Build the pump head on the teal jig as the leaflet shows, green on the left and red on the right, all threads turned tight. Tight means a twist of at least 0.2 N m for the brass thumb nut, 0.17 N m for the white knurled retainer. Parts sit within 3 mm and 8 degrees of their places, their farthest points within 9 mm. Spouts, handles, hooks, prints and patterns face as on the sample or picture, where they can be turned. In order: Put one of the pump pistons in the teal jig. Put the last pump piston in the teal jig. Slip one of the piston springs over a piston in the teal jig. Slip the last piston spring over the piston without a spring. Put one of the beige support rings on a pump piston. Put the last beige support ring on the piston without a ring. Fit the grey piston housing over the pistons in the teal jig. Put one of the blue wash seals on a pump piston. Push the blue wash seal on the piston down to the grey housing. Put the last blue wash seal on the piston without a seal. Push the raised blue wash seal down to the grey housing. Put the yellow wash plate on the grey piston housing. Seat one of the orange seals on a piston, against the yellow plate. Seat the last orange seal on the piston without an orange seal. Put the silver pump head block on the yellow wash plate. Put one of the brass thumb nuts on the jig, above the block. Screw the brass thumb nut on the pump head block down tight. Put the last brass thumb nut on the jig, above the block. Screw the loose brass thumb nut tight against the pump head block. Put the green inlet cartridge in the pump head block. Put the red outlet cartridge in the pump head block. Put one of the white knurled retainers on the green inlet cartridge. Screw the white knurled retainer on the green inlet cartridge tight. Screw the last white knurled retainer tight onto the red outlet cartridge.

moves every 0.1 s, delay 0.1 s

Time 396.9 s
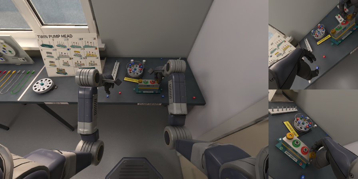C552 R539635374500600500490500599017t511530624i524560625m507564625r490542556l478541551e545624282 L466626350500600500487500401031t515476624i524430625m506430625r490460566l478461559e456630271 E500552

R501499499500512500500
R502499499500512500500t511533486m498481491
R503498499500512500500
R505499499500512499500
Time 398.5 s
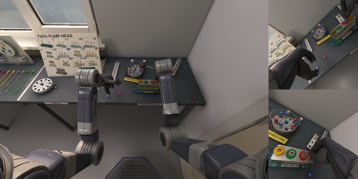C552 R539635374499600501535499594000t526550618i522557625m502561626r490543556l478541551e541623281 L466627349500600500487500401031t515476624i524430625m506430625r490460566l478461559e456630270 E500552

R505500495t491488504i501503499m503498497r500498507l501499503
Rt489476506i501511500m503507499r500498506l501498507
Rt488473506i501511500m502508499l501499504
R504501495t486469506m502508500r500500502
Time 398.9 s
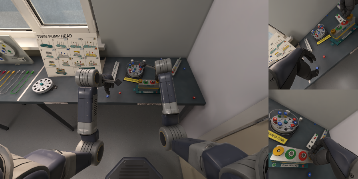C552 R539634375499600501536499593003t527546619i523563625m505565625r490541562l479539556e541623282 L466626350500600500487500401031t515476624i524430625m506430625r490460566l478461559e456630270 E500552

Rt485471504m501503500r500500502l500500502
Rt491487501
Rt499502500r500500502
Rt503508500r500500502l500500502
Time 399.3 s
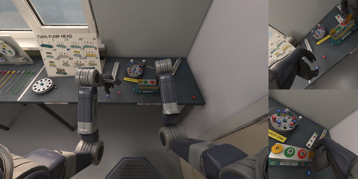C552 R540635374499600500537500593038t512516624i524569625m507570625r490541564l478539558e540623282 L466626350500600500487500401031t515476624i524430625m506430625r490460566l478461559e456630271 E500552

Rt503508500
Rt502504500l501500501
R499498499
hold
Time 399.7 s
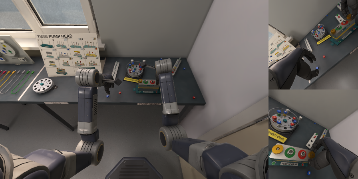C552 R540635374499600500537500593030t515524624i524569625m507570625r490541566l479539560e541623283 L466626350500600500487500401031t515476624i524430625m506430625r490460566l478461559e456630271 E500552

hold
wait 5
R501499499
R502499499
hold
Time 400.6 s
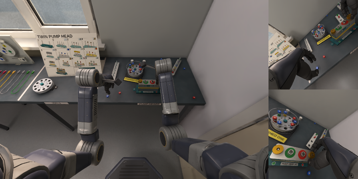C552 R540635374500600500536500593030t515524624i524569625m507570625r490541566l479539560e541623283 L466626350500600500487500401031t515476624i524430625m506430625r490460566l478461559e456630271 E500552

hold
hold
R500492498
R501484499t500504500i500497500m500497500
R504478505500498500500t500505500i500496500m500496500
